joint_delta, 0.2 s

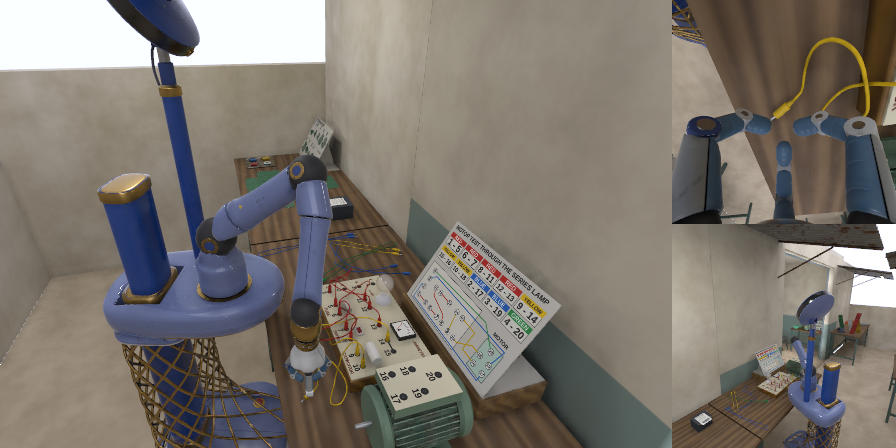R joints 4 48 -42 127 68 32 -77, 332 -227 53, 0 0 -100, 93 -37 0, 26, tips 0 -24 132, 17 10 132, -17 10 132. Torso joints 585. Base. Camera 422 -904 909, -3 88 -48, 100 3 1

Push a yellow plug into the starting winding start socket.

R508512503498516497526499t500502500i501500500m499501500 B500500500
